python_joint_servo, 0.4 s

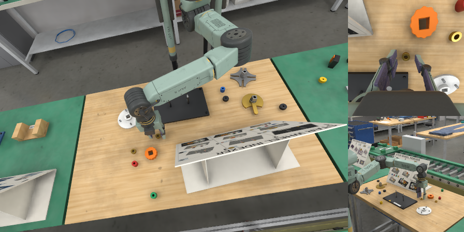R joints -16 103 93 90 77 87 107, 709 -269 30, 0 0 -100, 0 -100 0, 44. Torso joints 607. Base. Camera 1009 -138 674, -50 -6 -86, 13 98 -14
arm.servo_j([-0.287, 1.795, 1.616, 1.576, 1.346, 1.525, 1.864])
arm.gripper.move(0.044)
torso.move(0.607)
base.move(0.000, 0.000, 0.000)

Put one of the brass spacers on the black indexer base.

arm.servo_j([-0.288, 1.785, 1.626, 1.585, 1.357, 1.513, 1.859])
